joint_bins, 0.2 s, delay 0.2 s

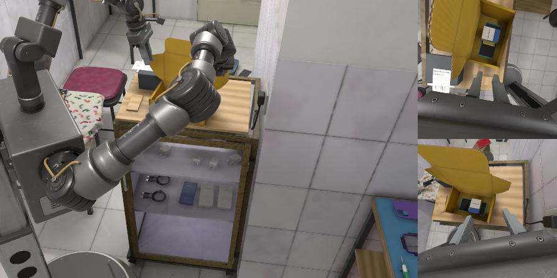R joints 128 13 -108 76 -49 36 -77, 620 0 1217, 21 53 -82, 94 -35 1, 66. L joints 143 35 -109 112 -71 36 -52, 477 202 1198, 19 -19 -96, -68 -73 1, 23. Torso joints 698. Base. Camera -20 -1013 1970, 40 63 -66, 86 -50 5

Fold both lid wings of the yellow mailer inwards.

115 102 106 76 139 161 115 145 127 126 115 112 124 132 108 53 129 128 128 128
